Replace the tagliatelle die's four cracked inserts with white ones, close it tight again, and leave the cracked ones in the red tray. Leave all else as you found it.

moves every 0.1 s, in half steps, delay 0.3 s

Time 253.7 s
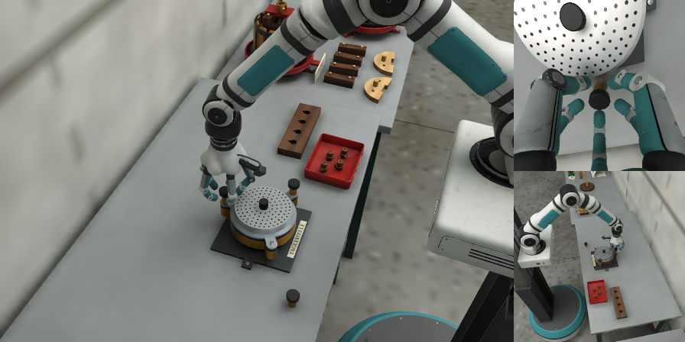C543 R486722467500600500403500477046t500469646i530491647m518525646r482525647l471491647e557587451

R503498501500392500500
R503498501500392500500
R503498501500394500500
R503498501500394500500
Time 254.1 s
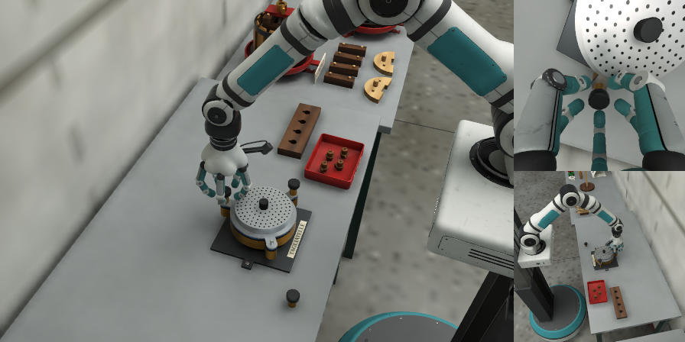C543 R486722467500600500448500415046t500469646i530491647m518525646r482525647l471491647e557587451

R503498501501394502500t500502501i497501500m499499501r502497500l503501500
R503498501501394502500t500505501i494502500m497496501r504494500l506502500
R503498501500394500500t500508500i491503500m495493500r506492500l509503500
R503498501500394500500i494501500m496495500r503495500l505501500
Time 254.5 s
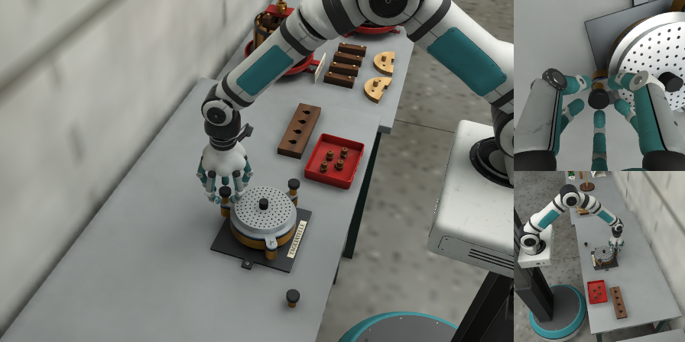C543 R486722467500600500524500403045t500469646i529491647m518525646r482525647l471491647e557587451

R503498501500400500500t500506500i494502500m496495500r504495500l506502500
R503498501500438500500t500505500i495501500m497496500l504501500
R503498501500486500500t500506497i491503495m495492495r506492495l509503495
R503498501500542500500t500513492i480506488m489484488r512483487l519506488
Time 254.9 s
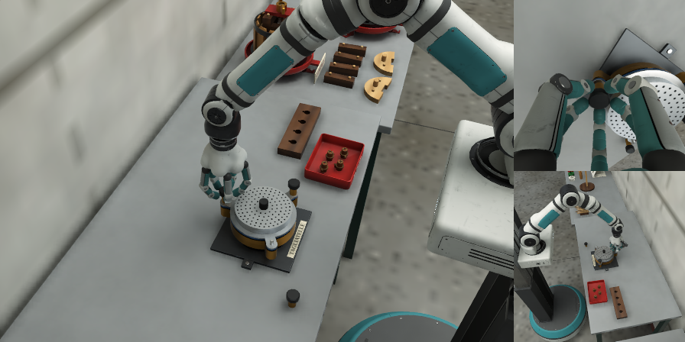C543 R486722467500600500585500448030t500477647i522493647m514519647r487518647l478493647e557587451

R503498501500584500500t500517489i475507483m486480484r515479483l524508484
R504496503500604500500t500518489i474509482m484480484r516478482l526508483
R504494503500606500500t500519489i473509482m484480484r516477482l526508483
R504494503501606502500
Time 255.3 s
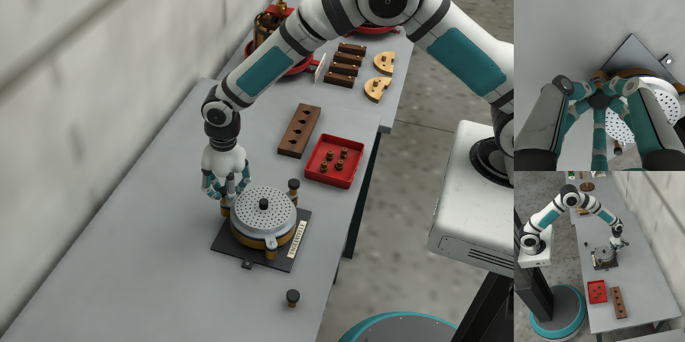C543 R486722467501600500572500430024t500479646i519493646m512515645r489516646l481494646e557587451

R504494503501608502500
R504494503500608500500i473509482
R504494503498606501500
R504494503500606500500m483480484r515476482l527507483
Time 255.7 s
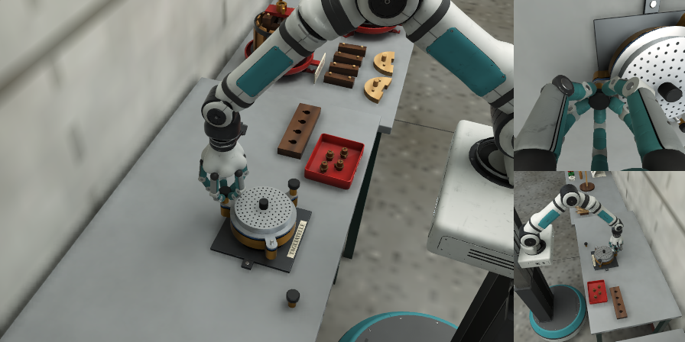C543 R486722467500600500501500400023t500480645i519493646m512515645r489516646l481494646e557587451

R503494501500606500500
R504494500500606500500
R505494502500606500500
R505494502500606500500
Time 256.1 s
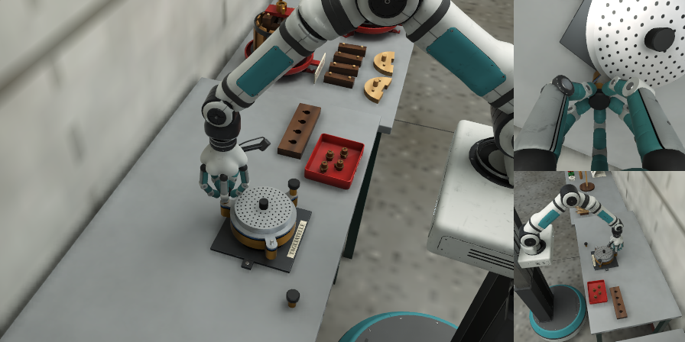C543 R486722467500600500429500429023t500480645i519494646m512516645r489516646l481494646e557587451

R504494500500608500500
R504494500500608500500
R504494500500606500500
R504494500500606500500
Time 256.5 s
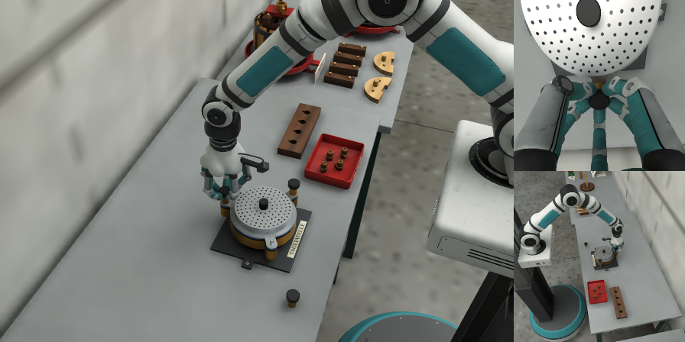C543 R486722467500600500400500501024t500480645i519494646m512516645r489516646l481494646e557587451

R504494500500606500500
R504494500500606500500i473509482l527506482
R503494501500606500500
R503494501498606501500
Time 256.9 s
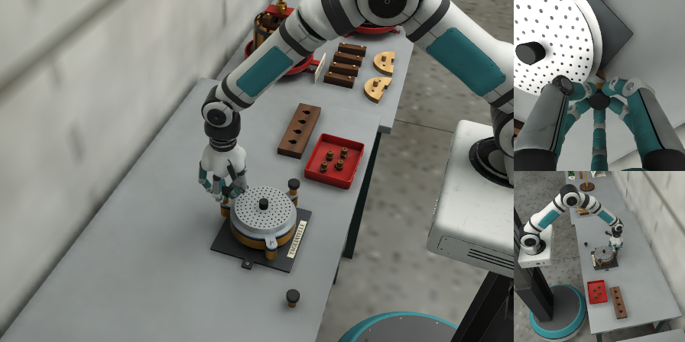C543 R486723468500600501430500571024t500480645i519494646m512516645r489516646l481494646e557587451

R503494501498606501500
R503494501500608500500
R503494501500608500500
R503494501500606500500
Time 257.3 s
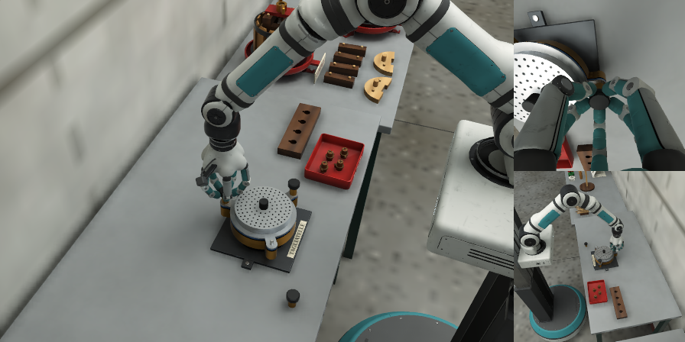C543 R486723468500600500501500600024t500480645i519494646m512516645r489516646l481494646e557587451

R503494501500606500500
R503494501500606500500t500517490i475509484m485482486r514478484l525506484
R503494501501606502500t500508496i488504494m493492495r507489494l512503494
R503494501501606502500t500499500i500500501m500499500r501500500l501500500
